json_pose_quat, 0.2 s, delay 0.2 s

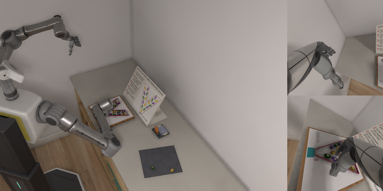R 515 -340 58, -1 2 -100, 98 22 -1, 16, tips 16 28 122, 18 73 123, 7 47 78, -10 43 70. L 672 -53 492, 0 0 -100, -100 0 0, 104, tips 9 10 133, 25 -112 135, 6 -113 135, -11 -113 131. Base. Camera -747 -995 1547, 70 20 -68, 29 -96 1
{"right": {"position": [0.515, -0.340, 0.058], "rotation": [0.011, -0.625, -0.780, -0.003], "gripper": 0.016, "thumb": [0.016, 0.028, 0.122], "index": [0.018, 0.073, 0.123], "middle": [0.007, 0.047, 0.078], "ring": [-0.010, 0.043, 0.070]}, "left": {"position": [0.672, -0.053, 0.492], "rotation": [0.000, 0.707, -0.707, -0.002], "gripper": 0.104, "thumb": [0.009, 0.010, 0.133], "index": [0.025, -0.112, 0.135], "middle": [0.006, -0.113, 0.135], "ring": [-0.011, -0.113, 0.131]}, "base": [0.000, 0.000, 0.000]}

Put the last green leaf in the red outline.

{"right": {"position": [0.468, -0.427, 0.054], "rotation": [0.041, -0.780, -0.624, -0.009], "gripper": 0.019, "thumb": [0.016, 0.026, 0.122], "index": [0.017, 0.075, 0.123], "middle": [0.007, 0.047, 0.080], "ring": [-0.010, 0.043, 0.071]}, "left": {"position": [0.671, -0.054, 0.493], "rotation": [0.000, 0.707, -0.707, -0.001]}}
